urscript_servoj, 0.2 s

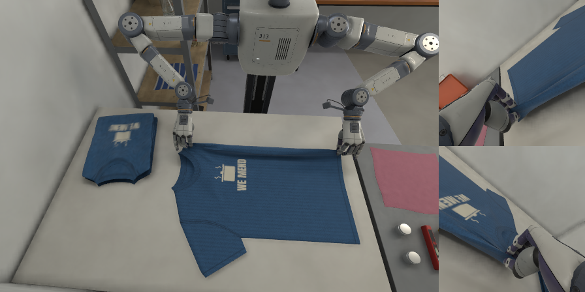R joints -48 97 18 134 13 -46 88, 455 -330 862, 23 0 -97, 97 0 23, 0, tips 16 33 123, 21 47 125, 3 47 125, -12 47 122, -28 85 110. L joints 54 82 -80 137 16 -56 80, 456 295 862, 23 0 -97, -97 0 -23, 0, tips 16 -32 123, 21 -47 125, 4 -44 124, -12 -47 122, -28 -86 110. Torso joints 650. Base. Camera 950 -146 1641, -54 -6 -84, -8 100 -2
servoj([-0.8454, 1.6889, 0.3174, 2.3446, 0.2266, -0.8047, 1.5274]) # right
rq_move(255) # right
set_thumb([0.016, 0.033, 0.123]) # right
set_index([0.021, 0.047, 0.125]) # right
set_middle([0.003, 0.047, 0.125]) # right
set_ring([-0.012, 0.047, 0.122]) # right
set_little([-0.028, 0.085, 0.110]) # right
servoj([0.9422, 1.4304, -1.4049, 2.3842, 0.2759, -0.9746, 1.3910]) # left
rq_move(255) # left
set_thumb([0.016, -0.032, 0.123]) # left
set_index([0.021, -0.047, 0.125]) # left
set_middle([0.004, -0.044, 0.124]) # left
set_ring([-0.012, -0.047, 0.122]) # left
set_little([-0.028, -0.086, 0.110]) # left
set_torso([0.650])
set_base([0.000, 0.000, 0.0000])

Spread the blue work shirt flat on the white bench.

servoj([-0.8590, 1.6311, 0.2938, 2.3697, 0.1668, -0.8157, 1.5171]) # right
set_thumb([0.020, 0.070, 0.104]) # right
set_index([0.018, 0.025, 0.113]) # right
set_middle([0.005, 0.036, 0.119]) # right
set_little([-0.028, 0.086, 0.110]) # right
servoj([0.8949, 1.4511, -1.4261, 2.4111, 0.1835, -0.9701, 1.4484]) # left
set_thumb([0.019, -0.068, 0.106]) # left
set_index([0.018, -0.026, 0.113]) # left
set_middle([0.006, -0.036, 0.119]) # left
set_little([-0.027, -0.087, 0.110]) # left
